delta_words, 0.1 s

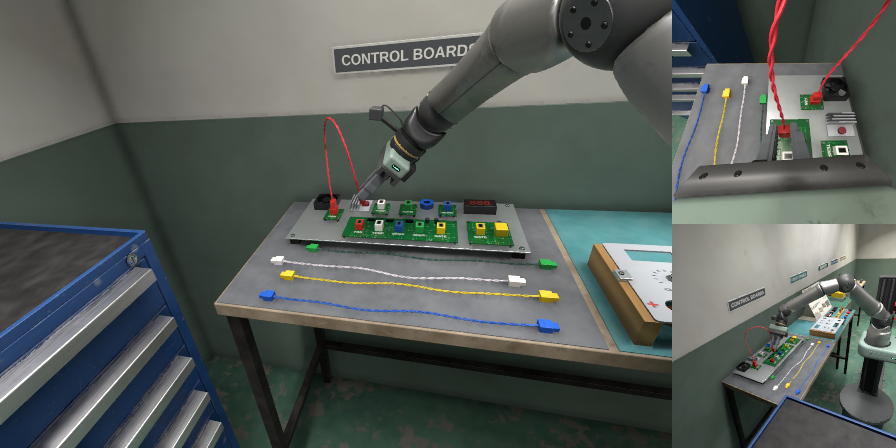R 30 314 681, -65 74 17, 20 -6 98, 17. Base. Camera 438, -5 49 87, 100 10 0

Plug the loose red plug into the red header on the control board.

R left 9 down 23 away 10 tipnear 2 cw 3 tipleft 5 close 17
